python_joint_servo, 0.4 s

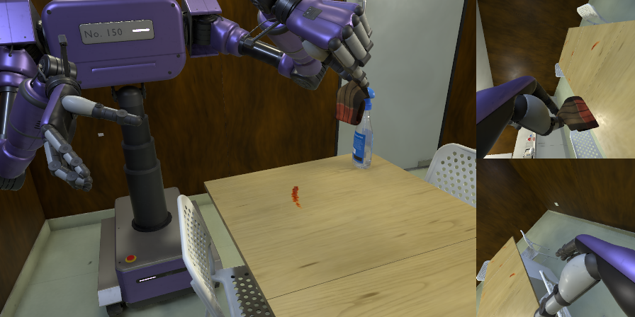R joints 35 15 -35 132 4 -95 125, 757 -70 977, 55 74 -39, 64 -68 -37, 168, tips 26 -19 216, 37 182 218, 7 183 219, -22 184 213, -49 181 180. L joints 66 42 -35 109 13 -107 8, 850 572 1084, 11 64 -76, -99 0 -14, 0, tips 27 -67 218, 30 -95 221, 11 -79 110, -18 -75 98, -39 -74 89. Torso joints 367. Camera 1632 -2 1272, -88 26 -40, 31 95 -6
right.servo_j([0.616, 0.259, -0.604, 2.302, 0.068, -1.654, 2.177])
right.gripper.move(0.168)
right.move_thumb(0.026, -0.019, 0.216)
right.move_index(0.037, 0.182, 0.218)
right.move_middle(0.007, 0.183, 0.219)
right.move_ring(-0.022, 0.184, 0.213)
right.move_little(-0.049, 0.181, 0.180)
left.servo_j([1.149, 0.734, -0.618, 1.910, 0.228, -1.874, 0.148])
left.gripper.move(0.000)
left.move_thumb(0.027, -0.067, 0.218)
left.move_index(0.030, -0.095, 0.221)
left.move_middle(0.011, -0.079, 0.110)
left.move_ring(-0.018, -0.075, 0.098)
left.move_little(-0.039, -0.074, 0.089)
torso.move(0.367)

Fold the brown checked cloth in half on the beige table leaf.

right.move_thumb(0.026, -0.018, 0.216)
left.move_thumb(0.031, -0.104, 0.204)
left.move_index(0.036, -0.056, 0.204)
left.move_ring(-0.017, -0.075, 0.098)
left.move_little(-0.038, -0.074, 0.089)
